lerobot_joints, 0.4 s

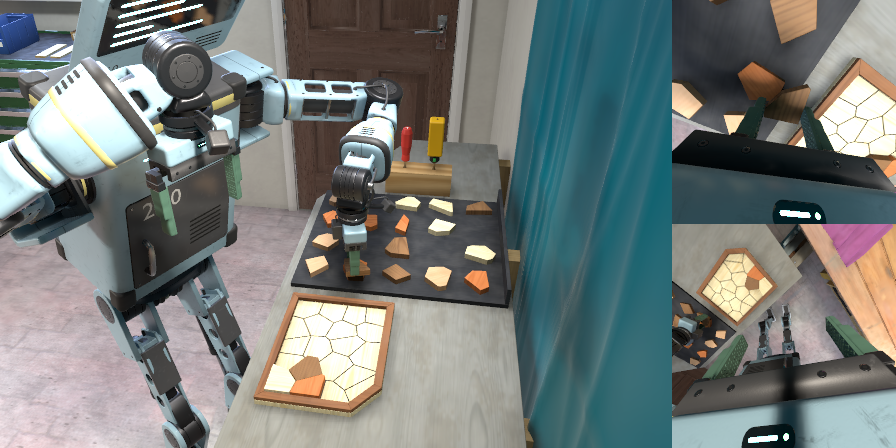R joints 130 35 -77 97 -63 113 -109, 399 -167 446, 0 0 -100, 0 -100 0, 110. L joints 93 57 -97 127 75 -81 116, 350 241 76, -1 1 -100, 71 -70 -1, 50. Torso joints 492. Base. Camera 998 -584 877, -54 64 -55, 78 63 -3
{"right_j1.pos": 130.3, "right_j2.pos": 35.0, "right_j3.pos": -77.3, "right_j4.pos": 97.3, "right_j5.pos": -62.7, "right_j6.pos": 113.2, "right_j7.pos": -109.4, "right_grip.pos": 100, "left_j1.pos": 92.8, "left_j2.pos": 57.1, "left_j3.pos": -97.1, "left_j4.pos": 126.8, "left_j5.pos": 75.5, "left_j6.pos": -81.5, "left_j7.pos": 116.5, "left_grip.pos": 45, "t1.pos": 491.9, "forward.pos": 0.0, "left.pos": 0.0, "turn_left.pos": 0.0}

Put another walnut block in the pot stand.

{"right_j1.pos": 130.1, "right_j2.pos": 35.1, "right_j3.pos": -77.4, "right_j4.pos": 97.3, "right_j5.pos": -62.8, "right_j6.pos": 113.1, "right_j7.pos": -109.5, "right_grip.pos": 100, "left_j1.pos": 93.3, "left_j2.pos": 34.6, "left_j3.pos": -95.1, "left_j4.pos": 108.7, "left_j5.pos": 78.6, "left_j6.pos": -82.8, "left_j7.pos": 113.9, "left_grip.pos": 40, "t1.pos": 492.8, "forward.pos": 0.0, "left.pos": -0.1, "turn_left.pos": 0.0}
